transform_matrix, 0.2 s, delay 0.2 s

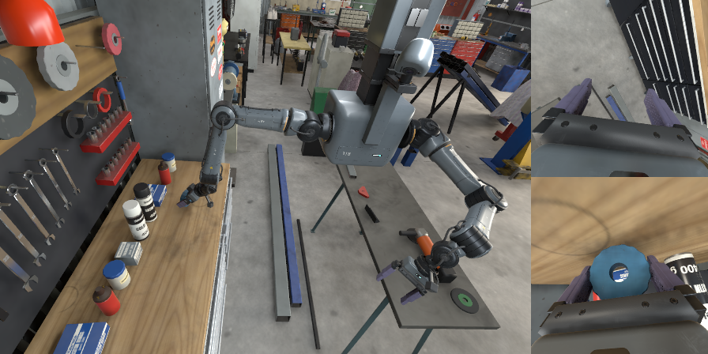R 17 -794 39, -25 -66 -71, 94 -35 0, 94. L 550 30 180, 9 -48 -87, -60 -72 34, 94. Base. Camera 957 -487 989, -77 8 -64, 3 100 9
right matrix: 0.249 0.937 -0.247 0.017 0.662 -0.351 -0.663 -0.794 -0.707 0.002 -0.707 0.039; gripper: 0.094
left matrix: 0.791 -0.604 0.094 0.550 -0.494 -0.722 -0.484 0.030 0.360 0.337 -0.870 0.180; gripper: 0.094
base: 0.000 0.000 0.000

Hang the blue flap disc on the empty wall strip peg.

right matrix: 0.249 0.937 -0.247 0.017 0.661 -0.350 -0.663 -0.794 -0.708 0.002 -0.707 0.045; gripper: 0.080
